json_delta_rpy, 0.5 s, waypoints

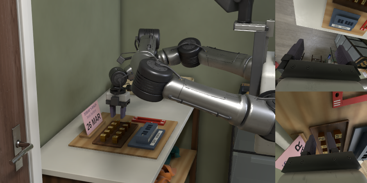R 679 -257 64, 0 0 -100, -100 4 0, 34. L 479 3 297, 0 0 -100, 0 -100 0, 94. Camera 91 1529 815, 25 -91 -32, -96 -27 1

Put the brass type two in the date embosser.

{"right": {"position": {"x": -0.1, "y": 1.1, "z": -16.4}, "rotation": {"roll": 0.0, "pitch": 0.0, "yaw": 1.0}}, "left": {"position": {"x": 0.0, "y": -0.1, "z": -0.1}}}
